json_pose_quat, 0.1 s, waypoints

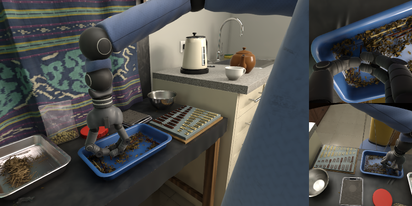R 581 206 19, 0 0 -100, -14 -99 0, 0, tips 0 -10 159, 15 8 160, -15 9 160. Base. Camera 49 311 385, 83 -45 -34, -49 -87 -4
{"arm": {"position": [0.581, 0.206, 0.019], "rotation": [0.002, -0.998, 0.068, 0.001], "gripper": 0.000, "thumb": [0.000, -0.010, 0.159], "index": [0.015, 0.008, 0.160], "middle": [-0.015, 0.009, 0.160]}, "base": [0.000, 0.000, 0.000]}

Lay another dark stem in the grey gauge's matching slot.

{"arm": {"position": [0.587, 0.187, 0.051], "rotation": [0.002, -0.997, 0.073, 0.000], "thumb": [0.000, -0.007, 0.157], "index": [0.015, 0.005, 0.159], "middle": [-0.015, 0.006, 0.159]}}
